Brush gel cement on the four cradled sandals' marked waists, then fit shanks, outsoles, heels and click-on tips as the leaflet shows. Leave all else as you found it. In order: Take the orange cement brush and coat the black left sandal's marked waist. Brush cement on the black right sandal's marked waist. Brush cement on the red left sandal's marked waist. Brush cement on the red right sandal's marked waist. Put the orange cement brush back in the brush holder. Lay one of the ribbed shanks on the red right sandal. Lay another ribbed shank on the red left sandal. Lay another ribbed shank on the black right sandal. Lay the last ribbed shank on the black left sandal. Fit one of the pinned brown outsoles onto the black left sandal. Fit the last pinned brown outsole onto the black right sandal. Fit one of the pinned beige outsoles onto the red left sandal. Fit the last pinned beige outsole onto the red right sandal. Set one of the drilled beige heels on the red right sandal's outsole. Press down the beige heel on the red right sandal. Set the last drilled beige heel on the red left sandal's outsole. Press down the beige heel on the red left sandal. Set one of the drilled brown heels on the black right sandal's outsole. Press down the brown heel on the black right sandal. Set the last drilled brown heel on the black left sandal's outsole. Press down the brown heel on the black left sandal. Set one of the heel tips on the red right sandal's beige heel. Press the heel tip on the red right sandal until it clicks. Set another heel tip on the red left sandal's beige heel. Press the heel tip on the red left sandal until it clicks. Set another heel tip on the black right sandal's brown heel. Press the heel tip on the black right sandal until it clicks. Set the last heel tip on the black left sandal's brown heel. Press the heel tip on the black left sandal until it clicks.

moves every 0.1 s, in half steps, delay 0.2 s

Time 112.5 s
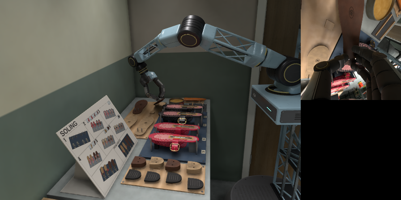C520 R505620598546587485587459526018t500482675i530510676m500523679r470510675e547518530

R500496500
R504492498
R512482496502496504500
R523476492501490506500
R540474490501480511500
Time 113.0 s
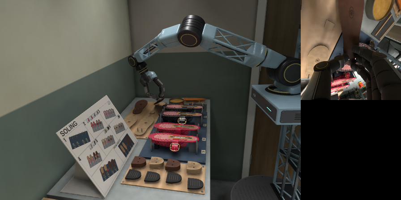C520 R505619598546588485587459526018t500482675i530510676m500523679r470510675e548516529

R554480487500472513500
R566486483502468517500t500510497m500482494r500501501
R569490481502466517500
R572492482502464517500
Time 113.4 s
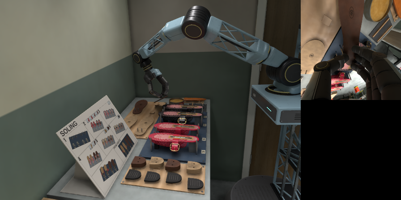C520 R514615596540591491586466539017t500482675i530510676m500523679r470510675e555502520

R572494482502464517500
R572494482502464517500t500511496i500499499m500481493r500500501
R572496482502466517500
R570500483502466517500
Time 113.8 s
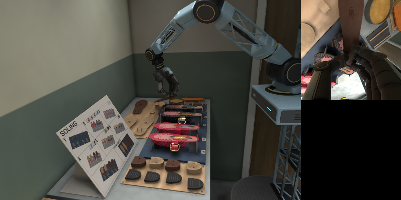C520 R528614593530596501577476558017t500481675i530510676m500522679r470510676e569485514

R572502482501466520500
R572506482501464520500
R573510484500464518500
R572514482502466517500
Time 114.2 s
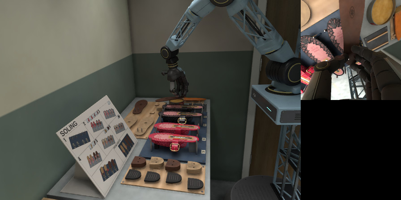C520 R542615589516599507564484575017t500481675i530509675m500522679r470510676e585470514

R570516483502466517500
R573518484500466518500
R569520486500466518500
R557516488501472515500
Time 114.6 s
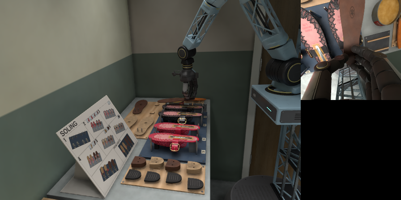C520 R556618586501599511545490589017t500481675i530509675m500522679r470510676e601460520

R544512490499478512500
R526508493499488507500
R512504498
R504500498
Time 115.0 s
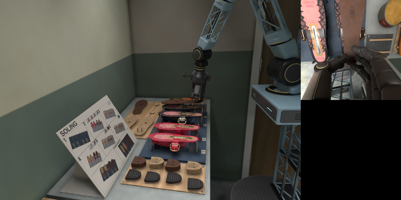C520 R566621583490599510528493596017t500481675i530509675m500522679r470510676e612455529

R499500498500500500500
hold
hold
R500498500
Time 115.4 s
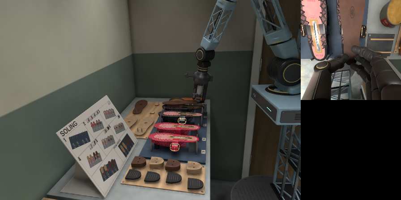C520 R567621583489599510528493596017t500481675i530509675m500522679r470509676e612454529

hold
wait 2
R500502500
R500504500
R499508498502498499500
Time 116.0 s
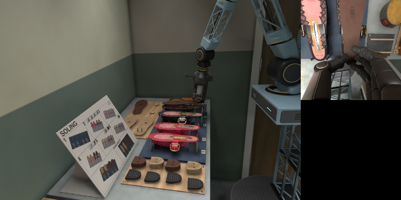C520 R567621583489599510528493596017t500481675i530509675m500522679r470509676e612455529

R499514498
R499520498504498500500
R499522498504498500500
R499518498
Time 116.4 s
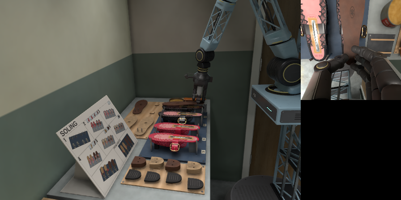C520 R567624583490599511527492596017t500481675i530509675m500522679r470509676e609456530

R501516497
R501514502t500510497r500499499
R500510500
R500506500
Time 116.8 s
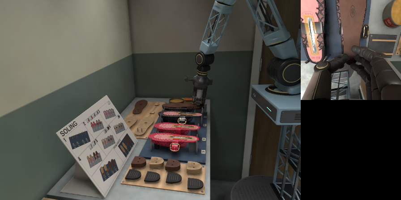C520 R567628583490599513526490596017t500482675i530509675m500522679r470510677e606457531

hold
hold
hold
Rt500505498m500490497
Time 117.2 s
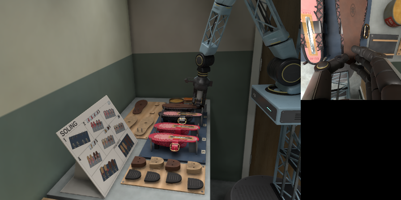C520 R567629583490599512526491596017t500482676i530509675m500522679r470509675e606458532

Rt500501500m500499500
Rt500499500i500501500m500501500r500501500
Rt500499500
Rt500499500i500502500m500500499r500502500
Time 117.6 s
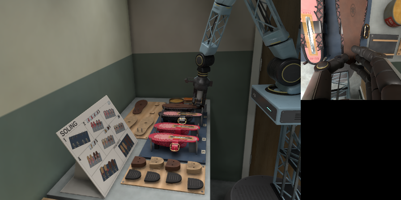C520 R567629583490599512526491596021t500481676i530509675m500525680r470509675e606458532

Rt500498500i500502500m500500499r500502500
Rt500495499i500506500m500504499r500506500
Rt500490500i500512502m500506499r500513502
Rt500488500i500516503m500509499r500517502
Rt500488500i500517502m500509499r500517502
Rt500489499i500516501m500509499r500516501
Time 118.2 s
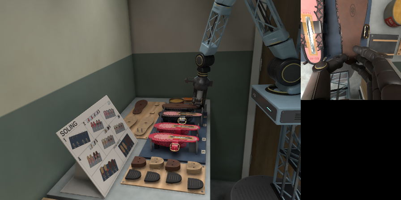C520 R567629583490599512526491596032t500474676i530518676m500529679r470518676e606458532

Rt500489500i500514501m500510500r500514501
Rt500488500i500513501m500511500r500518501
Rt500488500i500513500m500511500r500523501
Rt500487500i500513500m500512500
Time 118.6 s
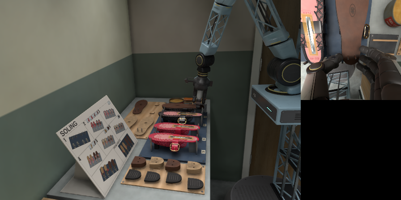C520 R567628583490599513526490596055t500461676i530536678m500540678r470533677e606458532

Rt500490500i500510500m500509500
Rt500493500m500505500r500503500
Ri500503500m500501500
Rm500499500
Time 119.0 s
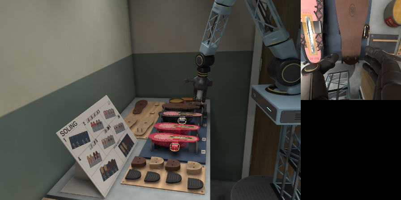C520 R567629583490599513526490596081t500448676i530550678m500552678r470552678e606458532

hold
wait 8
R500494500
R500484500
R500472500
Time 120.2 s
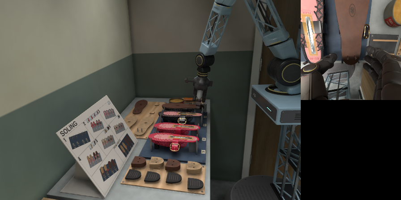C520 R567628583490599512526490596083t500446676i530552678m500552678r470552678e606458532

R500462500
R500460500
R500462500
R500470500
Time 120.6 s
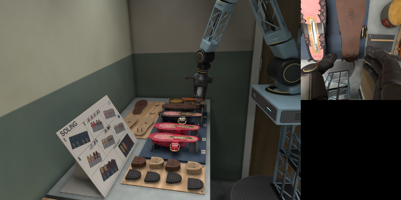C520 R567622583490599512526491596083t500446676i530552678m500552678r470552678e612455527

R498482501
R498492501
hold
hold
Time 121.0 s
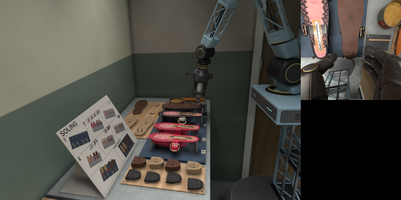C520 R567617583490599512526491596083t500446676i530552678m500552678r470552678e615453525

hold
hold
hold
R502502499
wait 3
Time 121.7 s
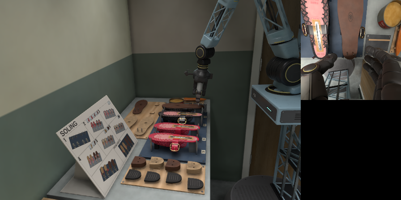C520 R567618583490599512526491596083t500446676i530552678m500552678r470552678e615453525

R496498502
R491498505499504498500
R474498511499510498500
R456500519498518501500
R435500530498528501500
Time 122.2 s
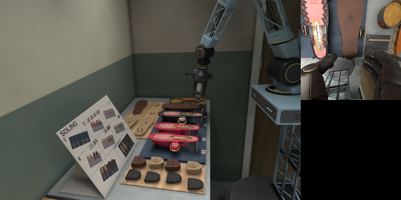C520 R566617583491599512528491596083t500446676i530552678m500552678r470552678e613454524

R421502538496534500500
R411504541496536500500
R408506545496538500500
R411506545496538502500
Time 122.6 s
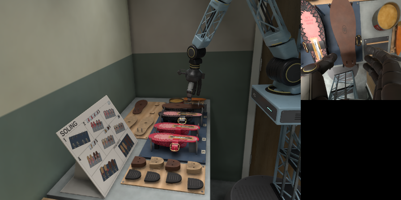C520 R552618589493599511546493589083t500446676i530552678m500552678r470552678e599461523

R408508545496538502500
R410508544496538502500e418560496
R410510544496538502500
R409510542496538502500
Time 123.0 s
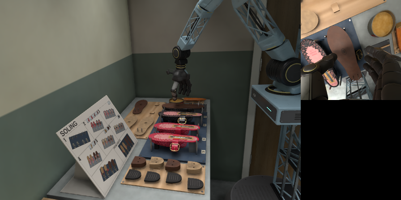C520 R534619598496599510568496573083t500446676i530552678m500552678r470552678e582472522

R411510545496538502500
R409510546496538502500
R410512544496536502500
R410510544496536502500
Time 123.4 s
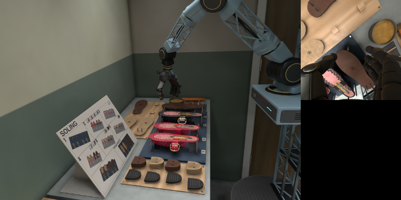C520 R516621607498600507585498553083t500446676i530552678m500552678r470552678e567486524

R410510544496538502500
R410516544496538502500
R410526544496538502500
R411536545497538504500
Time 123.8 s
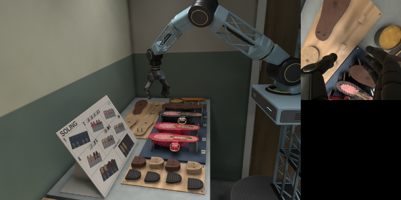C520 R498623616500600505596499529083t500446676i530552678m500552678r470552678e556502530

R411544545497538504500
R413552542496536502500
R421554538496534502500
R437550531497526504500
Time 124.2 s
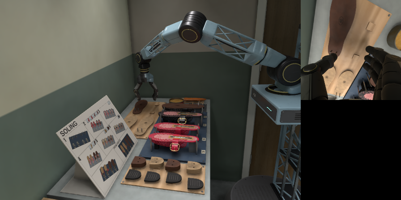C520 R480630624501600502600499502083t500446676i530552678m500552678r470552678e547522541

R455540522497518504500
R475524513499510503500
R489514506
R498504501
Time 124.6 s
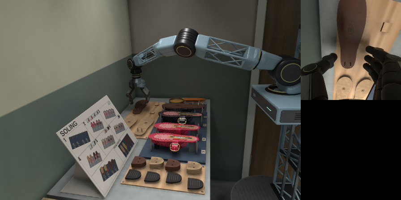C520 R468639630501600500599499485083t500446676i530552678m500552678r470552678e544536550

hold
hold
hold
hold
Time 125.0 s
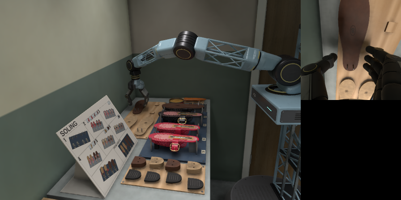C520 R468641630500600500599500484083t500446676i530552678m500552678r470552678e544537550

Rt500503500i500497500m500497500r500497500
R500504500t500505500
R502512499500502500500t500501500i500499500m500499500r500499500
R503520501t500503500i500498500m500498500r500498500
R503524501t500499500i500499500m500499500
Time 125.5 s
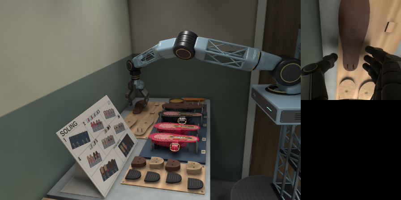C520 R468641630500600500599500484078t500449676i530550678m500550678r470550678e543537550

R502522499t500499500e496514497
R502520499t500499500e495514496
R502518499
R500516500
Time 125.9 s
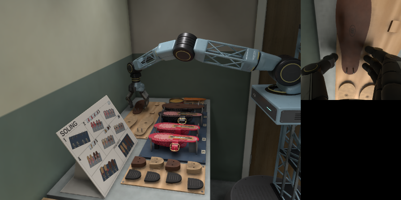C520 R468646630500600500599500484077t500449676i530549678m500549678r470549678e543540550

R500514500
R500508500
hold
hold
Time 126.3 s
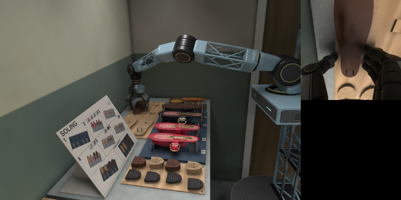C520 R468649630500600500599500484078t500449676i530549678m500549678r470549678e542541550

R499502498
hold
R500504500
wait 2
R500500500t500504500i500497500m500497500r500497500
Rt500507500i500493500m500493500r500493500
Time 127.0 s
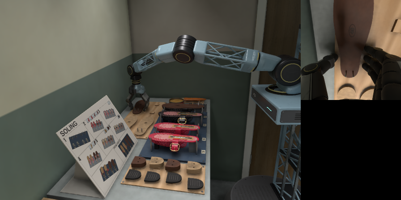C520 R468649630501600500599499484077t500449676i530549678m500549678r470549678e542541551

R500498500t500510500i500490500m500490500r500490500
Rt500499500i500500499m500488500r500488500
Rt500499500i500501500m500501500r500488500
Rt500501500i500499500m500500499r500501500
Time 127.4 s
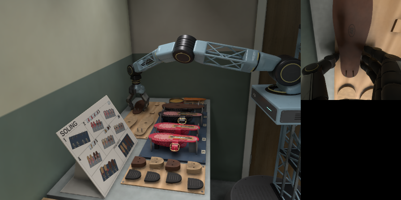C520 R468649630500600500599500484068t500452676i530546678m500543678r470541678e542541550

Rt500511499i500495500m500497499r500499499
Rt500520497i500490499m500491499r500495499
Rt500524495i500488498m500488498r500489498
R500500500i500488498
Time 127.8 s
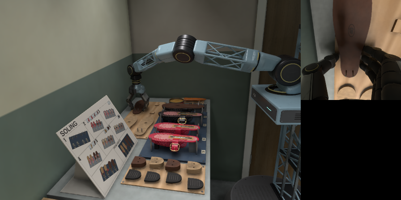C520 R468649630500600500599500484065t500454676i530545678m500542678r470540678e542541550

Rt500522495i500486498m500486498r500487497
Ri500486498m500486498r500487497
Rm500486498r500487498
hold
hold
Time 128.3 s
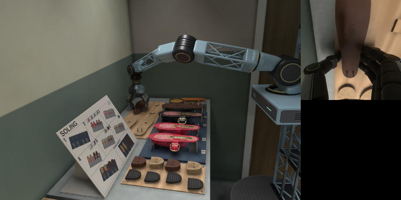C520 R468649630500600500599500484058t500458675i530542678m500539678r470537677e542541550

hold
R500504500t500519496i500488499m500488499r500489499
R500498500
R500492500t500519495i500488498r500491498
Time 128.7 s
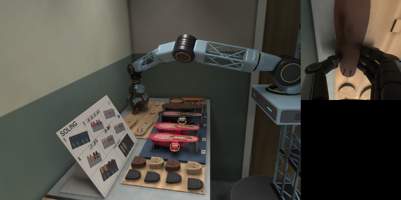C520 R468648630500600500599500484047t500464674i530537677m500534677r470531677e542541550

R500488500t500520495i500488498m500489498r500491498
R500482500
R500482500t500520494i500488498m500489498r500492498
R500484500
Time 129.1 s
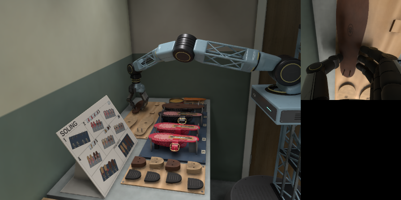C520 R468646630500600500599500484042t500466675i530534677m500531678r470528677e543539550

R500488500t500520494i500488498m500489498r500492499
hold
hold
hold
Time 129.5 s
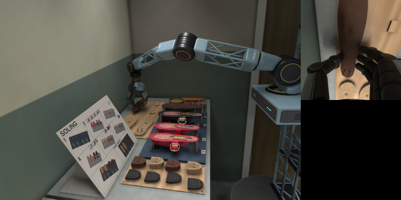C520 R468644630500600500599500484038t500468675i530532678m500529677r470526677e543538550

Rt500520494i500489498m500490498r500492498
hold
R500496500
R502492499
R507480496501498502500
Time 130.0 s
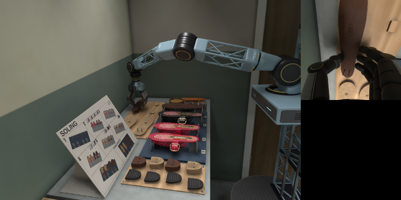C520 R468644630500600500599500484036t500468675i530531678m500528678r470525677e543538550

R512464489501494502500
R525452475499486503500
R543450461498476501500
R561452449498468501500
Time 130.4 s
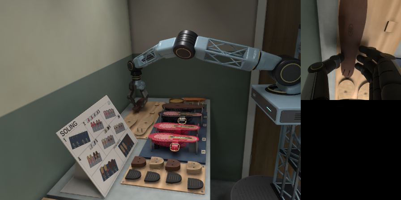C520 R470639629499600500599501486035t500469675i530531678m500528678r470524677e544531547

R570454440498462501500e532404437
R574460435498460501500
R576464434498460501500
R574468435498460501500
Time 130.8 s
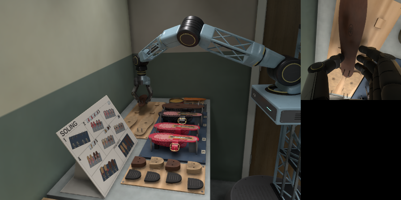C520 R481630618497600499600503509035t500469675i530531678m500528678r470524677e551512536

R574472435498458501500
R574480435500458500500
R574488435498460501500
R574494435498460501500
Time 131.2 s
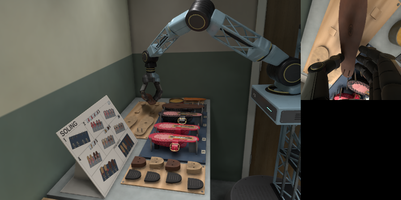C520 R496624605496600497593505537035t500469675i530531678m500528678r470524677e561494528

R575498437498460501500
R574498435498458501500
R574498435498460501500
R573498436496460502500
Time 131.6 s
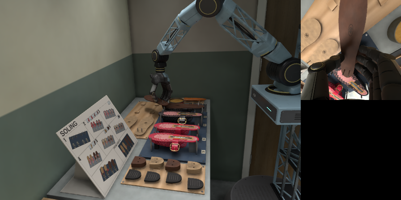C520 R511624592495600495579507561035t500469675i530531678m500528678r470524677e572481525

R573500436499460503500
R574500435499460503500e554454491
R574498435498460501500e554458491
R572498435496460502500e554460496
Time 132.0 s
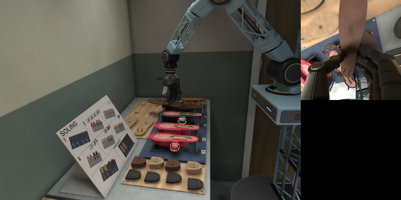C520 R526624579495600494558508581035t500469675i530531678m500528678r470524677e584470523

R573500436496460502500e556464499
R566500442498464501500
R554502453498470501500t500520493i500489497r500494499
R537502467498478501500
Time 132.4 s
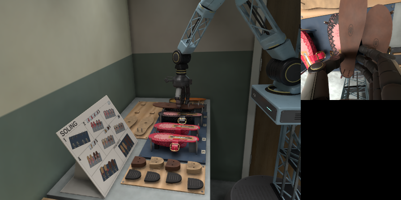C520 R541624566495599491533510594035t500469675i530531678m500528678r470524677e595463523

R521504484
R510502493499496498500
hold
hold
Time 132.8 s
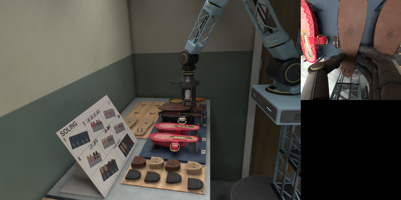C520 R547624560496599490521511597035t500469675i530531678m500528678r470524677e599461523

hold
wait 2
R500500500
R500504500498500501500
R500510500
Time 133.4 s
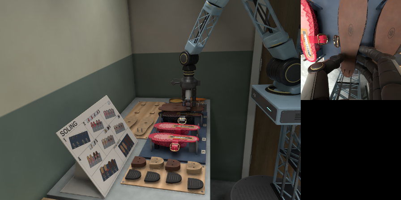C520 R548624560497599490520511597035t500469675i530531678m500528678r470524677e599461523

R501516502
R500518500
R500520500500500500500
R498516501
